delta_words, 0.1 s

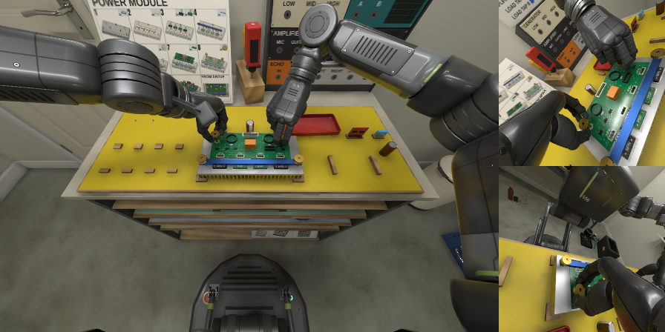R 96 333 303, -1 100 0, -50 -1 -86, 17, tips 15 31 124, 23 63 125, 6 62 125, -10 43 56, -22 42 51. L -90 320 302, 0 100 2, -50 2 -87, 17, tips 14 -31 124, 24 -62 125, 7 -64 125, -10 -43 56, -22 -42 51. Base. Head 0 45. Camera 409, 0 84 53, 100 0 0

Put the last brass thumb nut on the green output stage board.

R right 1 tipaway 0 close 15t502513496i499492498m500494498r500500500l500500500 L down 2 tipaway 1 close 16t501491498i499504499m500506498r500500500l500500500 B500500500
